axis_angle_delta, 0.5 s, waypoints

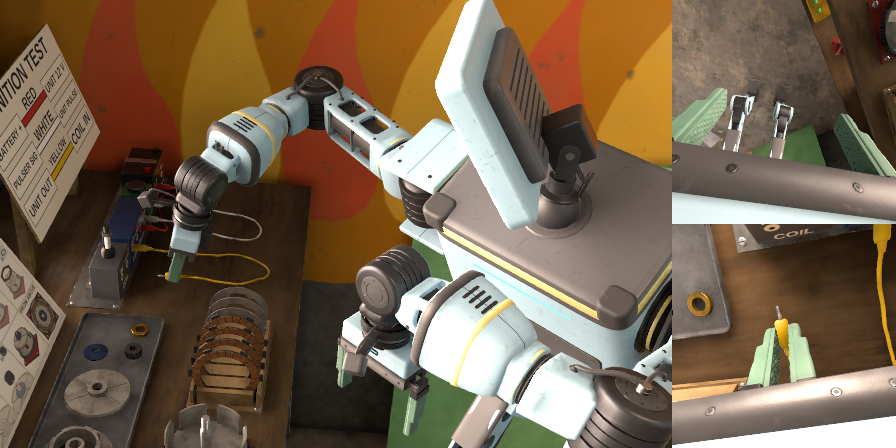R 350 -600 886, 18 -18 -97, -69 -72 0, 11. L 430 -39 1034, 0 0 -100, 0 -100 0, 110. Base. Camera 1122 470 1902, -62 -55 -56, -69 72 7

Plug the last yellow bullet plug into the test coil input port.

right position: 3.7 -3.3 -1.3; rotation: 0.06 0.03 -1.00 3.6; gripper: 0.0
left position: 0.0 0.0 0.0
base: 0.0 0.0 0.0
